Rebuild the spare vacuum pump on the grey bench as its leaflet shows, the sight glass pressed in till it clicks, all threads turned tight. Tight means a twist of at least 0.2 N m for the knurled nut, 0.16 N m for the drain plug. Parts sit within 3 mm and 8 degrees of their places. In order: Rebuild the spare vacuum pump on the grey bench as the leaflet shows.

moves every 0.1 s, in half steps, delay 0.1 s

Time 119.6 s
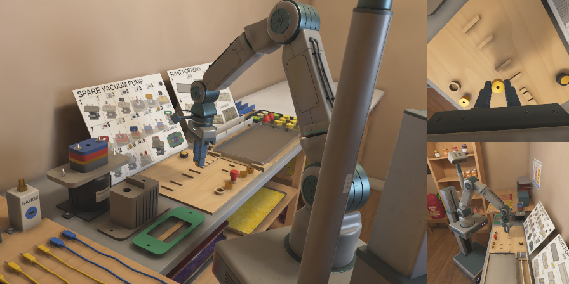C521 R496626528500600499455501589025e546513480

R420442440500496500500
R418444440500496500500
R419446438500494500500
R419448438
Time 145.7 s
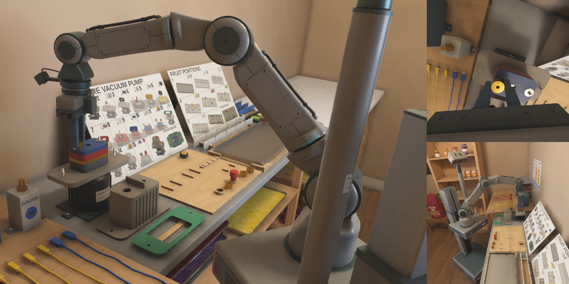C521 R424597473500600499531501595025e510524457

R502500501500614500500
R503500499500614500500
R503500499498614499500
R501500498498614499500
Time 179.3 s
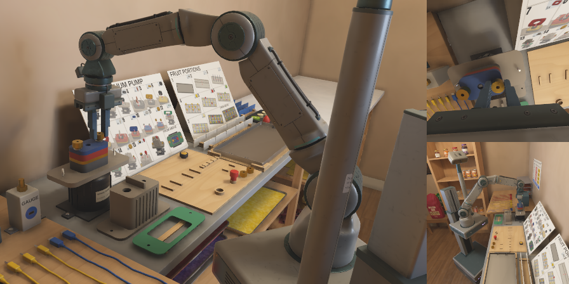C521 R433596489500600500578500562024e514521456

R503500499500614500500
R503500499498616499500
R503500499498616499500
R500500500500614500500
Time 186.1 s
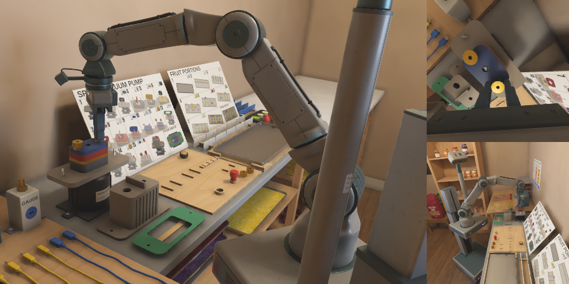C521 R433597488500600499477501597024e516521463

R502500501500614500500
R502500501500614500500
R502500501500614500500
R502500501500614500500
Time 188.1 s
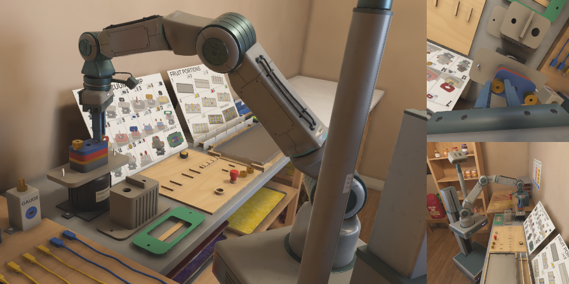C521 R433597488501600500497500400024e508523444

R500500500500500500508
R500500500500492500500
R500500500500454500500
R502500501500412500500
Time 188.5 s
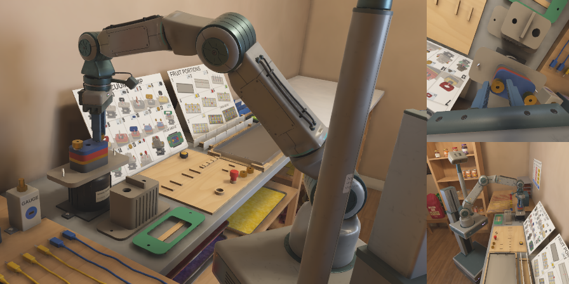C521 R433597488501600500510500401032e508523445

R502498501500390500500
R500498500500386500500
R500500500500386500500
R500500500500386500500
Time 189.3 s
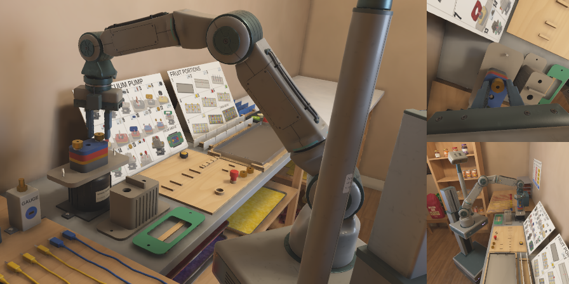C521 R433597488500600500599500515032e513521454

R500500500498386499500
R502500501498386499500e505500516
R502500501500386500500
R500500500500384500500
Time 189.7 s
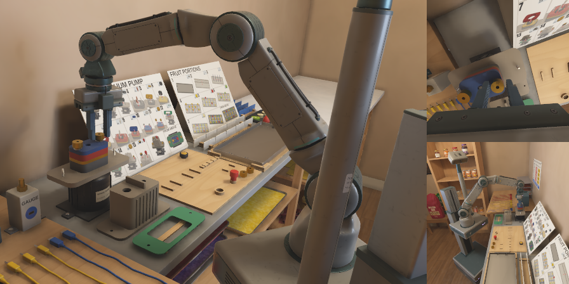C521 R433597488500600499556500583032e514521458

R500500500500386500500
R500500500500386500500
R501498498500386500500
R500498500500386500500
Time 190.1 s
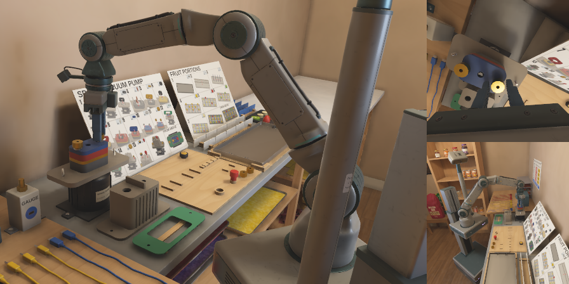C521 R433597488500600499477501597032e516521463

R499500502500386500500
R500500500500386500500
R503500499500386500500
R502500501500386500500
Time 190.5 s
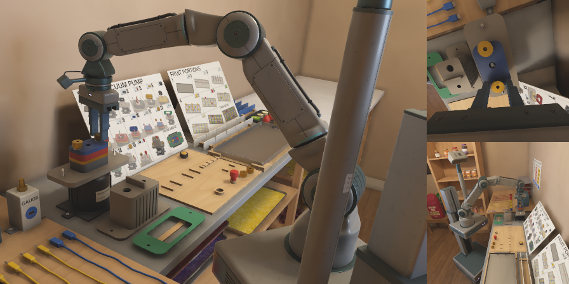C521 R433597488501600499413501550032e517522468

R500500500500386500500
R500500500500386500500
R500500500500384500500
R502500501500386500500
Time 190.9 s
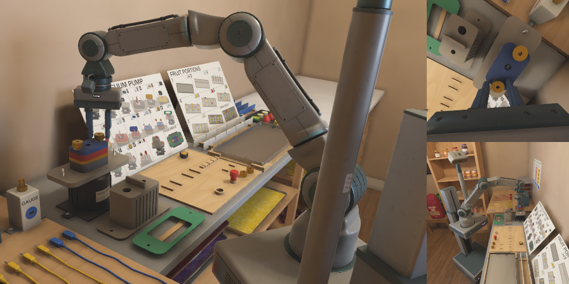C521 R433597488501600499405501470032e518524473

R500500500500386500500
R501500498500394500500
R500500500500430500500
hold
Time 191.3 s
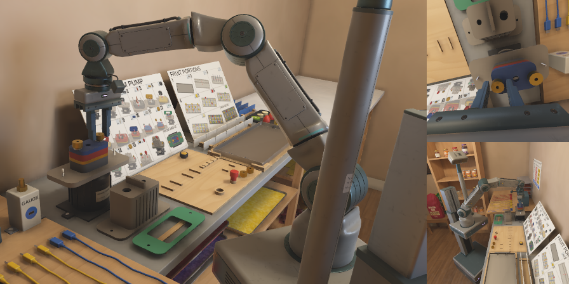C521 R433597488501600500446501416032e519525477

hold
hold
R500500500500500500468
hold
hold
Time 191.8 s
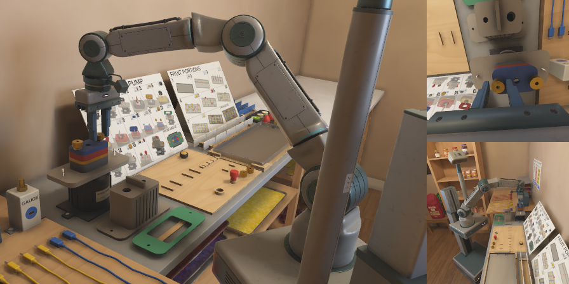C521 R433597488501600500448501414024e519525477

hold
R500500500500526500500
R500500500500570500500
R500500500499604502500
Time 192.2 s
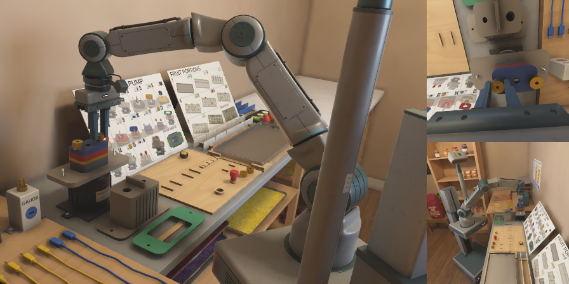C521 R433597488501600500438501422024e519525476

R500500500499616502500
R500500500500618500500
R500500500500618500500
R500500500500616500500
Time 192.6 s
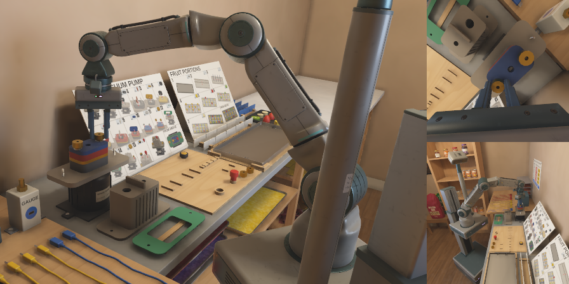C521 R433597488501600499400501493024e518523471

R500500500500616500500
R500500500500618500500
R500500500500618500500
R500500500500618500500
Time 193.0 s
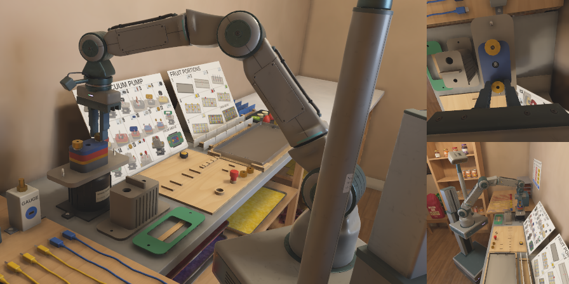C521 R433597488500600499421501562024e517522467

R502500501500618500500
R502500501500616500500
R502500501500616500500
R502500501500618500500
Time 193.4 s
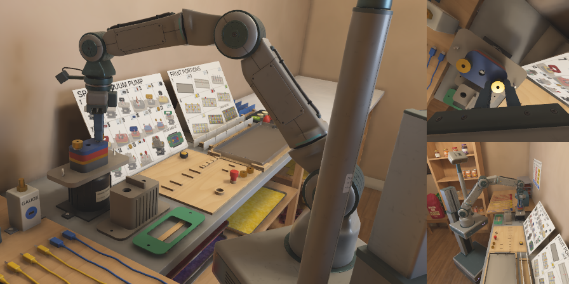C521 R433597488500600499504501600024e515521461

R502500501500618500500
R502500501500618500500
R502500501500618500500
R502500501500618500500
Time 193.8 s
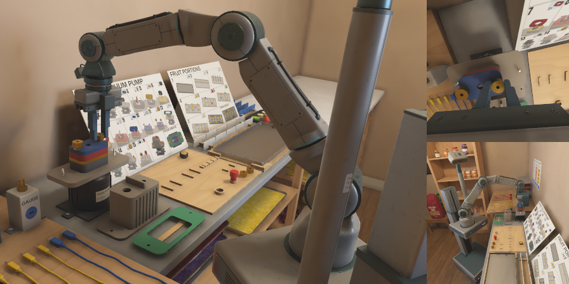C521 R433597488500600500578500563024e514521457

R502500501500616500500e487504471
R502500501500616500500
R500500500500618500500
R500500500500618500500
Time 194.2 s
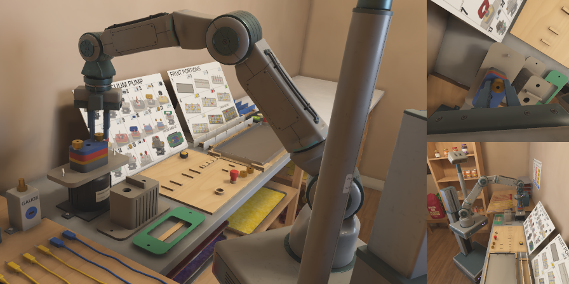C521 R433597488500600500599500485024e511522451

R500500500500618500500
R500500500500618500500
R500500500500620500500
R500500500500594500500
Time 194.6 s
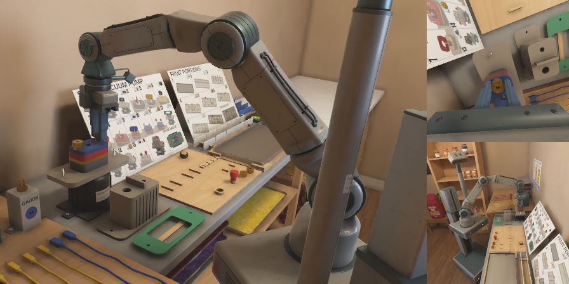C521 R433597489501600499555499416025e509523447

R500500500502550501500
R502500501
hold
hold
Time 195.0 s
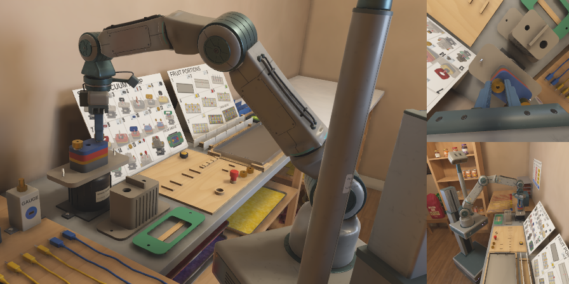C521 R433597488500600500525500403024e509523446

R502500501500500500540
R502500501500500500540
R502500501500500500540
R500500500500500500538
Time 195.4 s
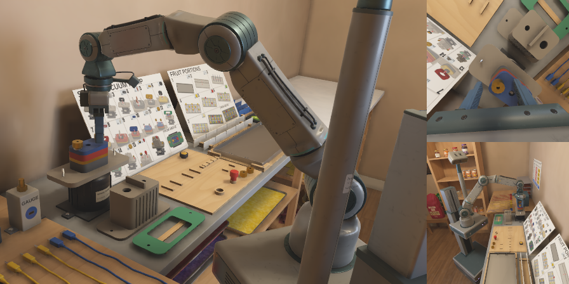C521 R433597489500600500525500403069e509523446

hold
hold
R502488496
R507472495500498500500
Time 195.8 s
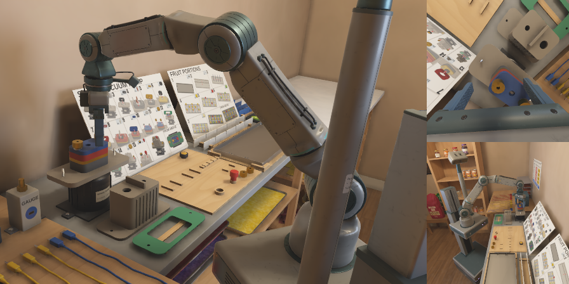C521 R433596488501600500525500403098e509523446

R523462485500490500500
R548468470500480500500
R569484456500470500500
R582502447500466500500
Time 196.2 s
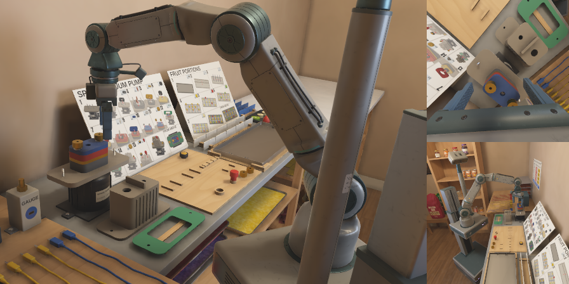C521 R440591484500600500534500406098e514518444

R586518444501462498500
R588526443501462498500
R587534442498462499500
R586540444498464499500
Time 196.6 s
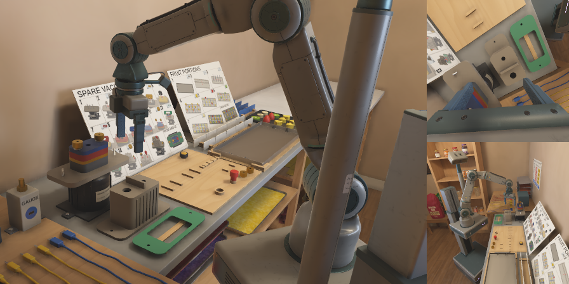C521 R460596471500600500561500421098e536505438

R582546447500464500500
R580550446500466500500
R577556449501468498500
R571562455499470497500
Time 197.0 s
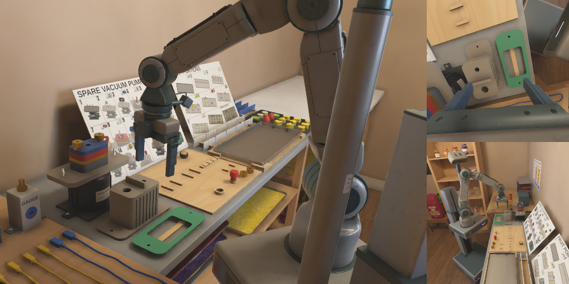C521 R477606460500600501579500438098e548501437

R556566463498474499500
R537568474500484500500
R521570486500492500500
R507568495
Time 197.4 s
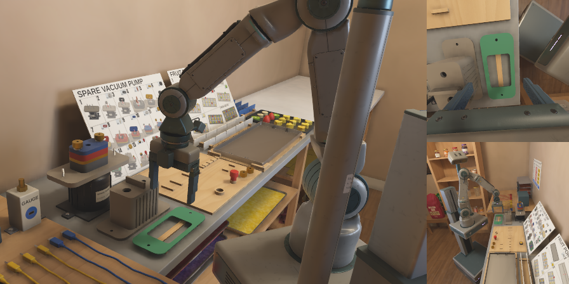C521 R486620455500600500586500449098e547501437

R502564501
R499562502
R500554500
R500540500
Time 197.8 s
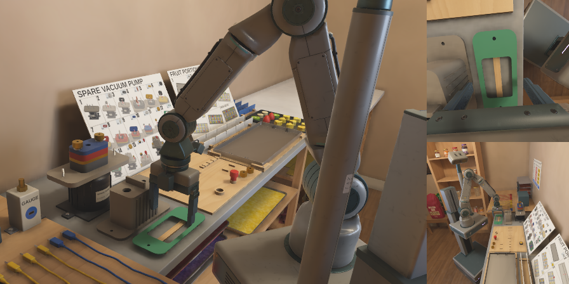C521 R486632455500600500586500449098e539504437

R500524500e476510495
hold
R500502500
hold
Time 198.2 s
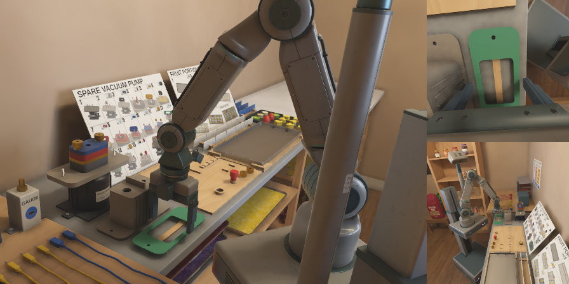C521 R486636455500600500586500449098e534506436

R500500500
R500504500
R500514500
R502518501
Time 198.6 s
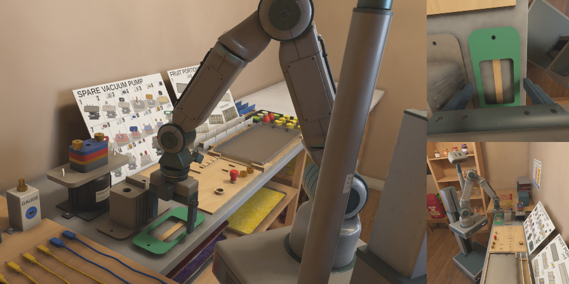C521 R486638455500600500586500449098e533506436

R502518501
R500510500
hold
hold
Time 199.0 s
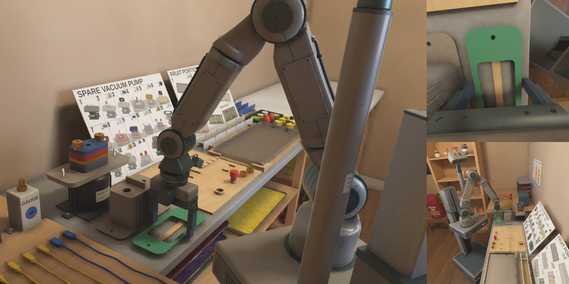C521 R486640455500600500586500449098e530507437

hold
R502500501500500500460
R500500500500500500460
R500500500500500500460
R500500500500500500490
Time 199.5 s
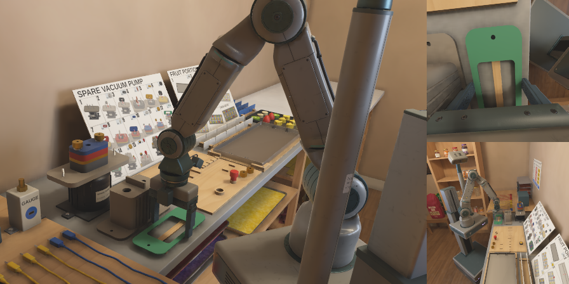C521 R486640455500600500586500449091e530507437

R502498501500500500490
R502480501500500500490
R500460500
R500438500
R500428500
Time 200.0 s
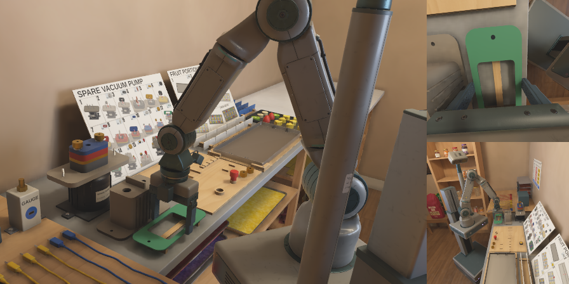C521 R486635455500600500586500449091e537504436

R500420500
R496420503
R477422511
R454426522
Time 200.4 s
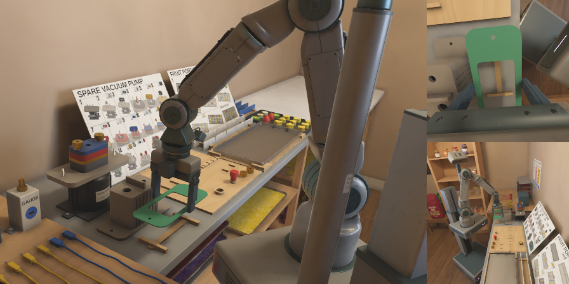C521 R486618455500600500586500449091e549500436

R434432534
R423438538
R417444541
R413448542
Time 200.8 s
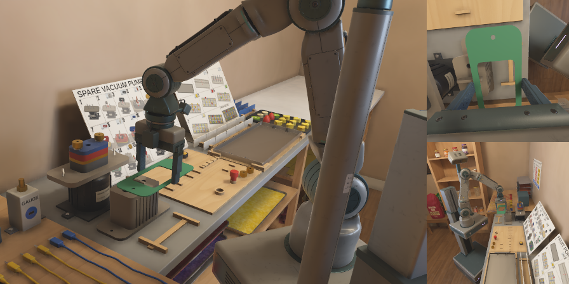C521 R474606461500600500586500449091e545501437

R412452543
R412454543
R412458543
R410462542
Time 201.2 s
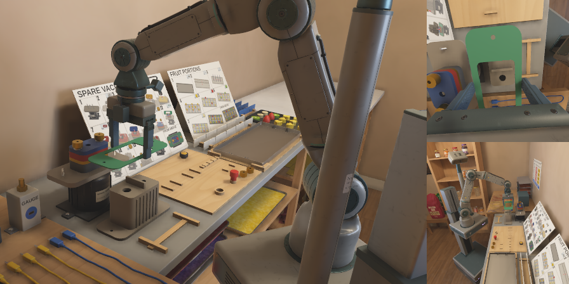C521 R455596469501600500586499449091e532506439

R412470543
R418480540
R432494533
R446508527
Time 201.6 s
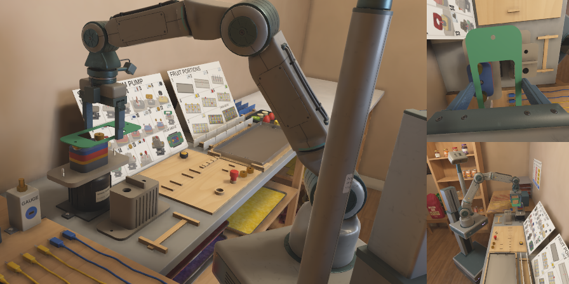C521 R435589479501600500586499449091e514518445

R467518517
R486522506
R497514501
hold
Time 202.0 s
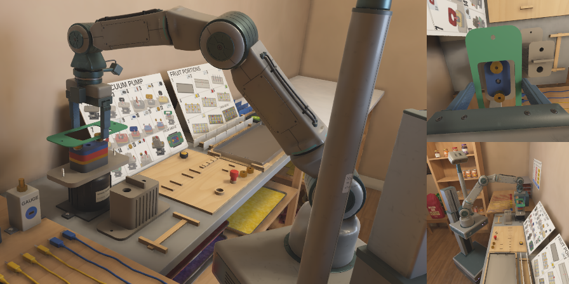C521 R429592482500600500586500449091e509522446

hold
hold
R500520500
R500542500
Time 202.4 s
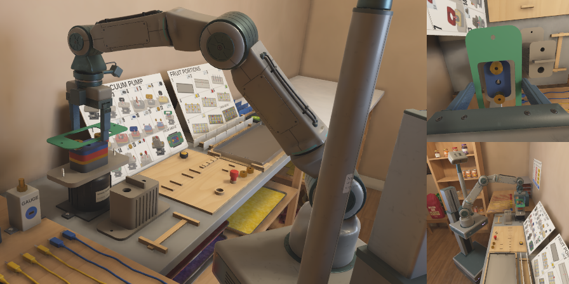C521 R429594482500600500586500449091e509522446

R500556500
R502554501
R502548501
R502542501
